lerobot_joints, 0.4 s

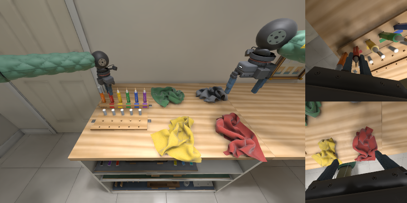R joints 104 79 -84 130 -75 103 -127, 536 -400 260, 0 0 -100, 0 -100 0, 110. L joints 102 52 -104 109 96 -83 -168, 743 254 118, 0 0 -100, -70 -71 0, 20. Torso joints 563. Base. Camera 146 -4 533, 77 -2 -64, -3 -100 0
{"right_j1.pos": 104.0, "right_j2.pos": 78.5, "right_j3.pos": -84.3, "right_j4.pos": 130.0, "right_j5.pos": -75.4, "right_j6.pos": 102.8, "right_j7.pos": -126.8, "right_grip.pos": 100, "left_j1.pos": 102.5, "left_j2.pos": 51.9, "left_j3.pos": -103.9, "left_j4.pos": 109.1, "left_j5.pos": 95.7, "left_j6.pos": -83.4, "left_j7.pos": -168.5, "left_grip.pos": 18, "t1.pos": 563.4, "forward.pos": 0.0, "left.pos": 0.0, "turn_left.pos": 0.0}

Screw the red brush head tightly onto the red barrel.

{"right_j1.pos": 104.1, "right_j2.pos": 78.5, "right_j3.pos": -84.3, "right_j4.pos": 130.0, "right_j5.pos": -75.4, "right_j6.pos": 102.8, "right_j7.pos": -126.7, "right_grip.pos": 100, "left_j1.pos": 102.5, "left_j2.pos": 51.9, "left_j3.pos": -104.0, "left_j4.pos": 109.0, "left_j5.pos": 95.7, "left_j6.pos": -83.5, "left_j7.pos": -168.5, "left_grip.pos": 32, "t1.pos": 563.4, "forward.pos": 0.0, "left.pos": 0.0, "turn_left.pos": 0.0}
